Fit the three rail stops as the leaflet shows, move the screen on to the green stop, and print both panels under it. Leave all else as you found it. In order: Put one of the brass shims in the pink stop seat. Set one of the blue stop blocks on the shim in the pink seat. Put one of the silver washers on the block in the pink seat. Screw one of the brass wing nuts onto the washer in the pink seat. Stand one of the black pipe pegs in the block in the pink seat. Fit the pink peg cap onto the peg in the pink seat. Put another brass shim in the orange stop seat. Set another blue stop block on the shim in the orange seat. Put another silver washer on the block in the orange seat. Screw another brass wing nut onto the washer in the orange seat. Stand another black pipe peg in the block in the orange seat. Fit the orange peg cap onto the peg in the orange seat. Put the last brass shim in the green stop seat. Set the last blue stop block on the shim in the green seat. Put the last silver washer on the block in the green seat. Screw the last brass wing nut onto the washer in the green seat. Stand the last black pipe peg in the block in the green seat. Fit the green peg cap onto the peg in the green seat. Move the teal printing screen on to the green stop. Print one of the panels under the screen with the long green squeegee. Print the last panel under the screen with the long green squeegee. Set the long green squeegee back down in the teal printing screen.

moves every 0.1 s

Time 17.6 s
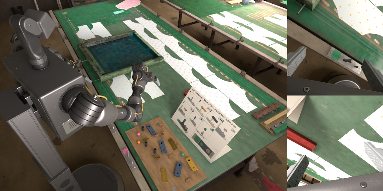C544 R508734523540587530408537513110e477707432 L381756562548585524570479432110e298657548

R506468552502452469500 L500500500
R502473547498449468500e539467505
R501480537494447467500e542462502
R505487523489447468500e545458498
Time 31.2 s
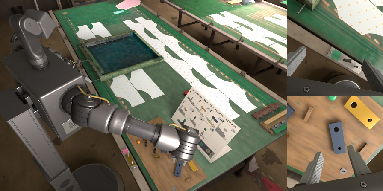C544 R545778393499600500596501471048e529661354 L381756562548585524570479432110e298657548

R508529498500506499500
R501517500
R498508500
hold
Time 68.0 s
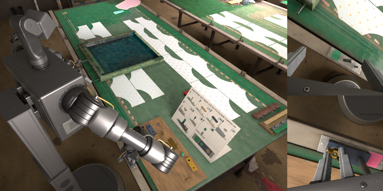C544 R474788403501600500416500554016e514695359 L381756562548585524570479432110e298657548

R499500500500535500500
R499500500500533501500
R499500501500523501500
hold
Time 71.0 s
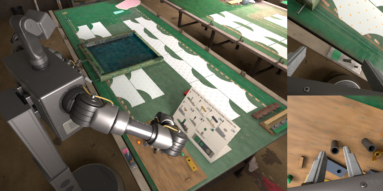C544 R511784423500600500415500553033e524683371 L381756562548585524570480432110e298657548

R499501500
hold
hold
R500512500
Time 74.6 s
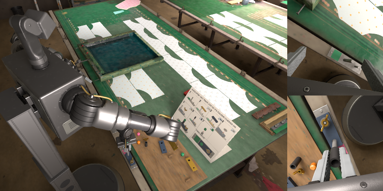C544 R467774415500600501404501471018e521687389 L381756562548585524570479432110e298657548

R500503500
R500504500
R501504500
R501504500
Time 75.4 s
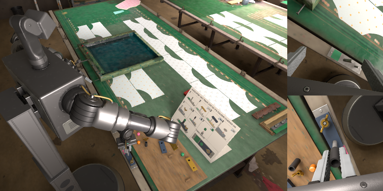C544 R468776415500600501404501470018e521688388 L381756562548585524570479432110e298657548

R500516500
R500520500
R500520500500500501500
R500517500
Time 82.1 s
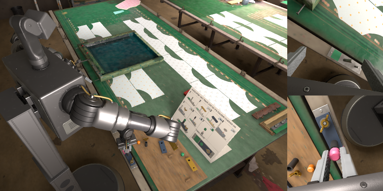C544 R467777415500600500405500467020e521687389 L381756562548585524570479432110e298657548

R500504500
hold
R499503500500500500500
hold
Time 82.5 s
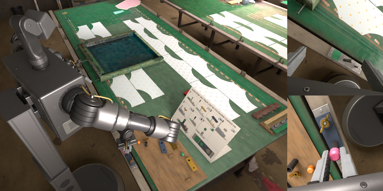C544 R468778415500600500405500467020e520688389 L381756562548585524570479432110e298657548

hold
hold
R499502500
R499504500
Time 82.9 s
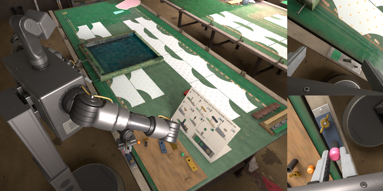C544 R468778415500600500405500467020e520688389 L381756562548585524570479432110e298657548

R499506500
R499507500
R499509500
R499510500
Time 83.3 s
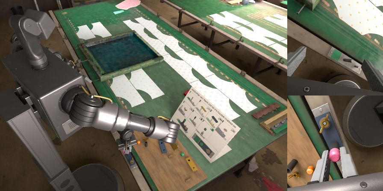C544 R467780415500600500406500467021e520689388 L381756562548585524570479432110e298657548

R500509499
hold
hold
R500505499
R500506499
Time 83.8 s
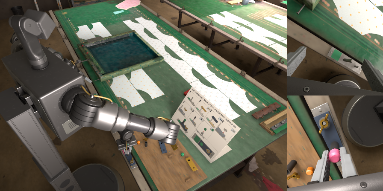C544 R467780415500600500406500467020e520689387 L381756562548585524570479432110e298657548

R500507499
R500507499
hold
R500506499
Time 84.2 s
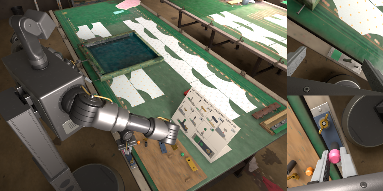C544 R467781415500600500406500467020e520690387 L381756562548585524570479432110e298657548

hold
hold
hold
R500503499500500500512
R500500499
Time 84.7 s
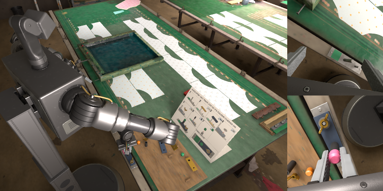C544 R467781415500600500406500467020e519690387 L381756562548585524570479432110e298657548

hold
R500498499
R500492500
R500486500
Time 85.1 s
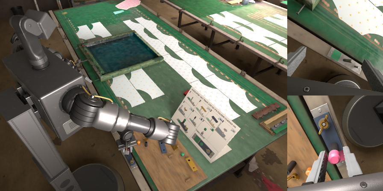C544 R467780415500600500406500467032e520689387 L381756562548585524570479432110e298657548

R500482500
R501483500
R501489500
hold
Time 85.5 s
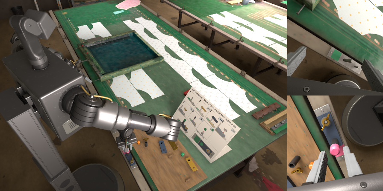C544 R468774415500600500406500467032e521686390 L381756562548585524570479432110e298657548

hold
hold
R500500500500500500468
hold
hold
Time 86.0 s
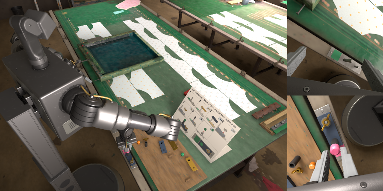C544 R468774415500600500406500467016e521686390 L381756562548585524570479432110e298657548

hold
hold
hold
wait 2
R500503500
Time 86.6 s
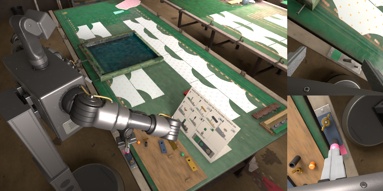C544 R468774415500600500406500467000e521686390 L381756562548585524570479432110e298657548

R499505500
R500506499
R500506499
R500507499
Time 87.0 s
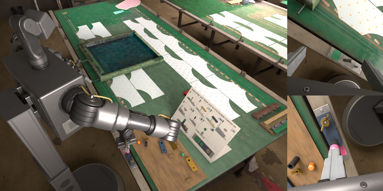C544 R467775415500600500406500467000e521687389 L381756562548585524570479432110e298657548

R500509500
R500511500
R500513500
R500513499
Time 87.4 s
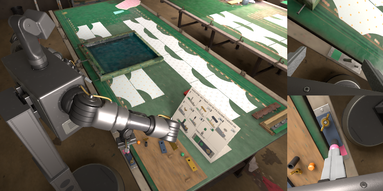C544 R467775415501600500406501467000e521687389 L381756562548585524570479432110e298657548

hold
hold
hold
hold
R500508499e499502500
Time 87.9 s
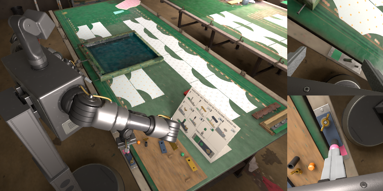C544 R467775415501600500406501467000e521687389 L381757562548585524570479432110e298657548

R500504499
R500499499
R500495499500500500532
R500494499
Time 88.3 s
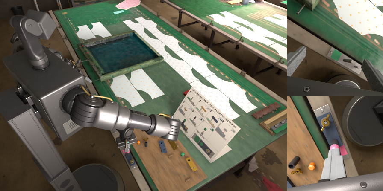C544 R468774415500600500406500467001e521686390 L381756562548585524570480432110e298657548

hold
hold
hold
hold
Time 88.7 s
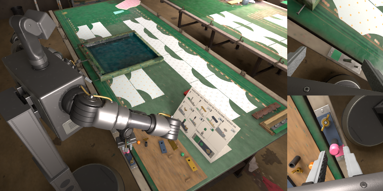C544 R467774415500600500406501467032e521686391 L381756562548585524570479432110e298657548

R500501500
R500505500
R500510500
R500513500
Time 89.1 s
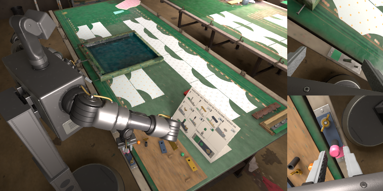C544 R468776415501600500406501467032e521687390 L381756562548585524570479432110e298657548

R499512500
R500507500
R500503500
hold
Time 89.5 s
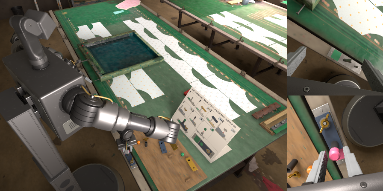C544 R467779415500600500406500467032e520689388 L381756562548585524570479432110e298657548

hold
hold
R500500499500501500468
hold
R500500500
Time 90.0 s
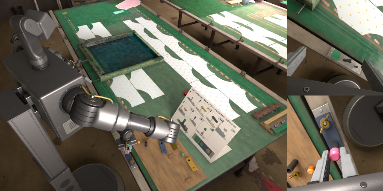C544 R468779415501600500405501468020e520689388 L381756562548585524570479432110e298657548

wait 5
R499499500
R499498500
hold
hold
R499500500
hold
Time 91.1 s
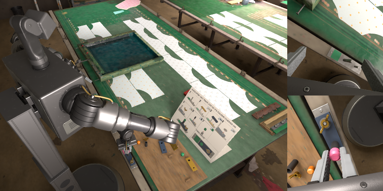C544 R468779415501600500405501468020e520689388 L381756562548585524570480432110e298657548

hold
hold
R500500500
hold
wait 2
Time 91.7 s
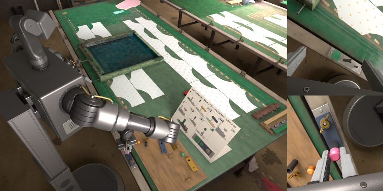C544 R468779415500600500405500468020e520689388 L381756562548585524570479432110e298657548

R500500500500500500512
hold
hold
hold
R500500500500500500515
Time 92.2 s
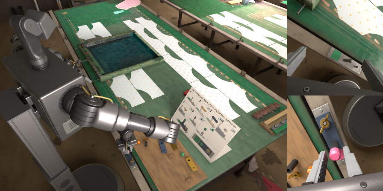C544 R468779415500600500405500468032e520689388 L381756562548585524570479432110e298657548

R502491499
R506476499
R521472499499499500500
R543480497
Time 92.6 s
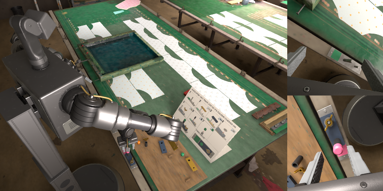C544 R471772415500600500406500467047e523683388 L381756562548585524570479432110e298657548

R559491495498499501500
R564497494
R565499495499498501500
R566500495498498501500e507476472
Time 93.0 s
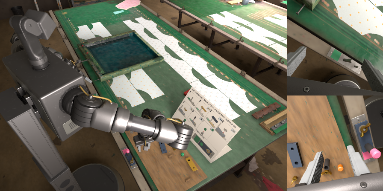C544 R496769412499600497406498466047e529671370 L381756562548585524570480432110e298657548

R565499496e505479482
R565499496498499500500e504482488
R563500495498498500500
R565500494498498500500
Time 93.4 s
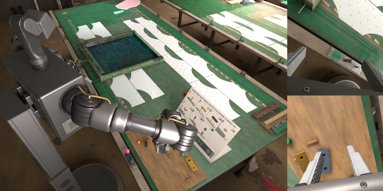C544 R523769410498600494407496464047e530664365 L381756563548585524570479432110e298657548

R565500494498498501500
R564500495
R565501496498499500500
R563503495498499500500
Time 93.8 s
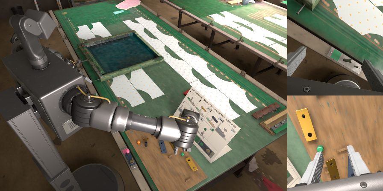C544 R549769407496600492408493462047e531663370 L381756562548585524570480432110e298657548

R552515496498499500500
R534532497498499499500
R516539499
R505531499499499499500
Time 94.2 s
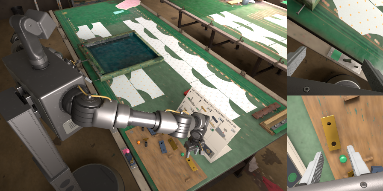C544 R565779406496599490408492461047e529672385 L381756562548585524570480432110e298657548

R500518499
hold
R499502500
hold
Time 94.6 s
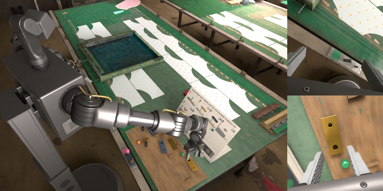C544 R565784406496599490408492461047e527675389 L381756562548585524570479432110e298657548

hold
R502500493504500498500
R504500486508501497500
R505500483508501497500
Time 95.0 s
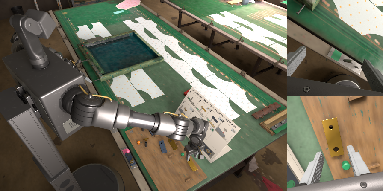C544 R566784404498600494408496461047e528674381 L381757563548585523570479432110e298657548

R504500487506501498500
hold
R501500499501500500500
hold
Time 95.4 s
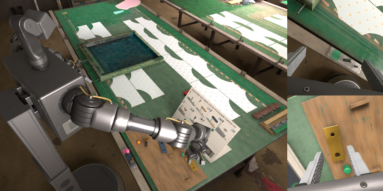C544 R567784400500600500408500461047e528673374 L381756562548585524570480432110e298657548

hold
hold
hold
hold
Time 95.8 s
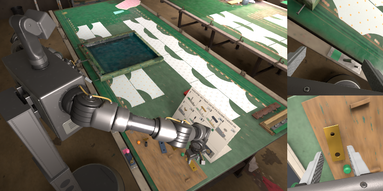C544 R567784400500600500408500461047e528673374 L381756562548585524570480432110e298657548

R500501499
hold
hold
hold
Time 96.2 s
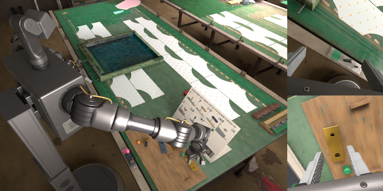C544 R567784400500600500408500461047e528674374 L381756562548585524570479432110e298657548

R500513500
R500525500
R499527501
R500519501
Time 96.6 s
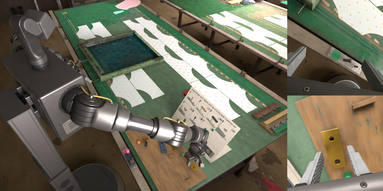C544 R567792400500600500408500461047e525680380 L381756562548585524570480432110e298657548

R500511500
R500504499500500500460
R500500500500500500460
R500500500500500500460
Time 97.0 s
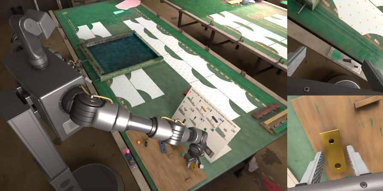C544 R566795400500600500408500461039e524683383 L381756562548585524570479432110e298657548

R500500500500500500461
hold
hold
R500499500
R500494500
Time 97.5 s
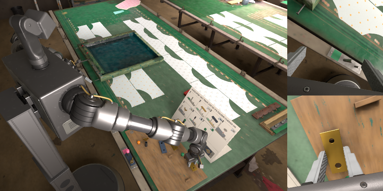C544 R566795400500600500408500461033e524683383 L381756562548585524570479432110e298657548

R500485500e510482486
R500469500e515469476
R496456502e516462470
R483455511e512464471
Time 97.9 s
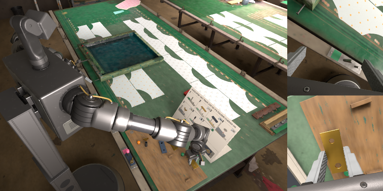C544 R566784401500600500408500461033e529672374 L381756562548585524570479432110e298657548

R468464520500499500500e507473477
R456479530e503486489
R450492534500498501500e501497502
R446499536500498501500e500504511
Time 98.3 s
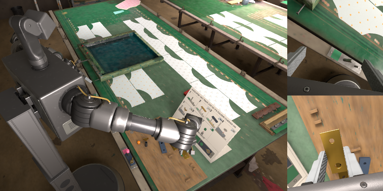C544 R550774411501600500408500460033e531665368 L381756562548585524570479432110e298657548

R446500536
R447500534500499500500
R446500535500498501500
R446500535500498501500
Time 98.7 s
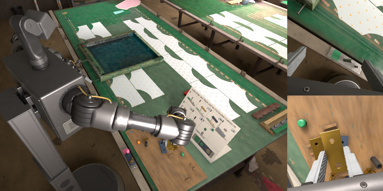C544 R529774426500600500409500458033e530669376 L381756562548585524570480432110e298657548

R446500536e494512537
R447500535500498500500e492512539
R447500535e490512542
R446500535500498500500e486514545
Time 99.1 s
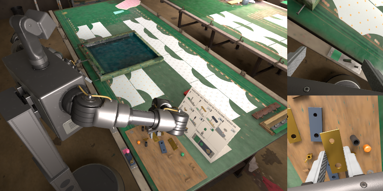C544 R507774441500600500410500456033e527674392 L381756562548585524570479432110e298657548

R446500535e483513547
R446500535500498501500
R447500534
R447499535500499500500
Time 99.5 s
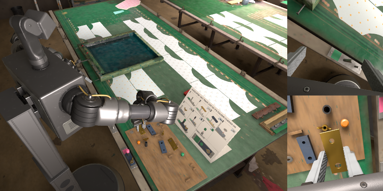C544 R485774455500600500411500454033e519680411 L381756562548585524570479432110e298657548

R447499535500499500500e468508550
R452499531500499500500e470498549
R460500526e473496541
R473500518
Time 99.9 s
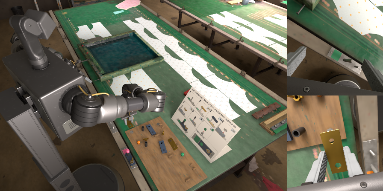C544 R466774468500600500412500453033e507681431 L381757563548585524570479432110e298657548

R483500511
R493499504
hold
hold
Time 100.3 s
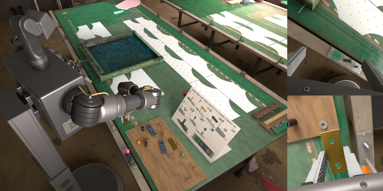C544 R461774471500600500412500453033e503681434 L381756562548585524570479432110e298657548

hold
R500500500
hold
hold
R501500500
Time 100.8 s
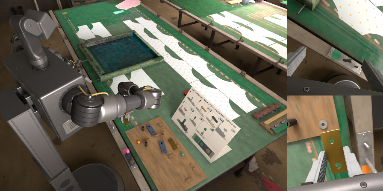C544 R461774471500600500412500453033e503681434 L381756562548585524570479432110e298657548

hold
hold
hold
R485499502e491499510
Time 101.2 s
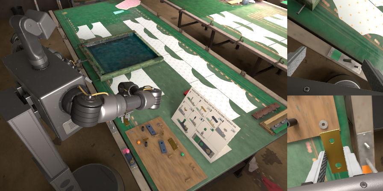C544 R461774471500600500412500453033e503681434 L381756562548585524570479432110e298657548

R470499504e482495522
R458499505e473498527
R455500505e470502524
R456501505e468499525
